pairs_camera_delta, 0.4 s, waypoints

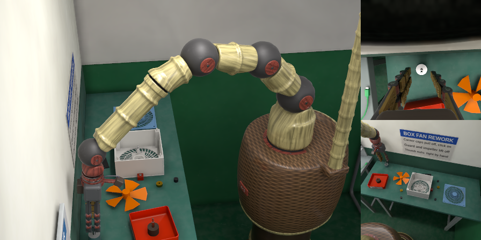R -279 320 1685, -8 82 57, -12 -58 81, 52. Base. Camera 1344, 0 -81 -59

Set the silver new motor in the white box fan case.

position x=-3 y=+40 z=+31 rotation rx=+0.1 ry=+0.1 rz=-0.1 | base forward=+0 left=+0 turn_left=+0.0
